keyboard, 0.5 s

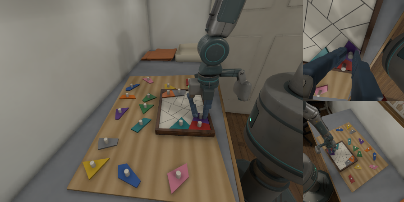R 170 377 407, 3 100 -1, 98 -3 -18, 19. Base. Camera 428, -5 59 81, 100 8 0

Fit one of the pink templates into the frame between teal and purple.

> a21 r21 w35 e11 z4
